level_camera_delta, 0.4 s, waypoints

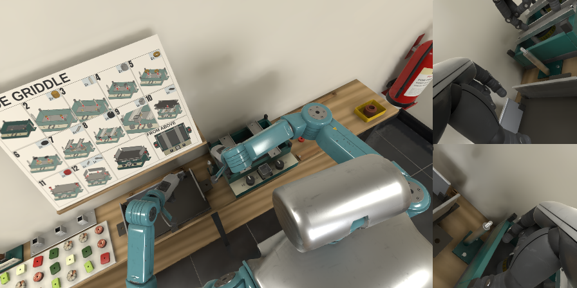R -75 788 426, 0 100 -1, -48 0 88, 38, tips 15 10 124, 15 83 125, 6 43 75. L -244 799 344, -2 97 24, -32 22 -92, 43, tips 15 -7 124, 15 -86 125, 6 -44 74. Base. Camera 912, -10 83 55, 99 12 0

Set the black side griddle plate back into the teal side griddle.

R437532478500503501499t500500500i500500500m500500500 L414505461493473479499t500500500i500500500m500500500 B500500500
